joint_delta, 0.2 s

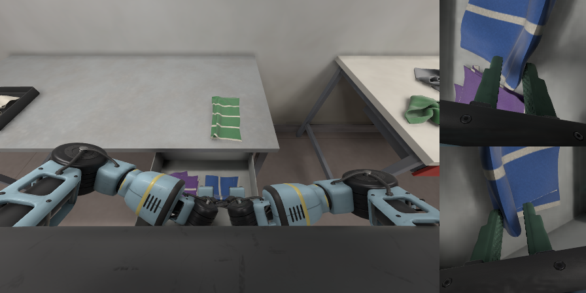R joints 77 24 -105 118 15 -88 13, 363 -54 701, 49 3 -87, 87 2 49, 24. L joints 89 17 -117 117 22 -85 26, 365 42 702, 50 -3 -87, -87 0 -50, 24. Torso joints 412. Base. Head 0 55. Camera 183 0 1308, 57 0 -82, 0 -100 0

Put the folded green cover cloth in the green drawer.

R504500492521499484518500 L499498501519500480507500 E500500
